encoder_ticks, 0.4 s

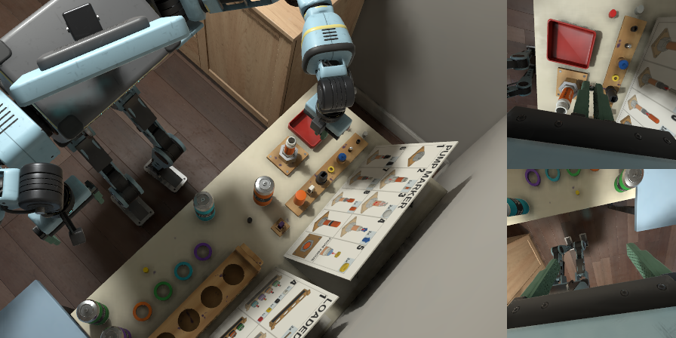R joints 24 131 36 124 139 -86 48, 333 -276 281, 0 0 -100, 0 -100 0, 110. L joints 142 46 -111 89 106 -86 127, 560 299 128, 1 0 -100, 100 -4 1, 9. Torso joints 385. Base. Camera 765 -255 1328, -21 28 -94, 74 67 3
2321,3542,2453,3460,3629,1065,2591,110,3667,2572,780,3062,3252,1070,3496,9,385,0,0,2048

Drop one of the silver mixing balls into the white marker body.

2321,3543,2453,3460,3629,1065,2592,110,3680,2559,805,3188,3261,1077,3634,7,385,0,0,2048
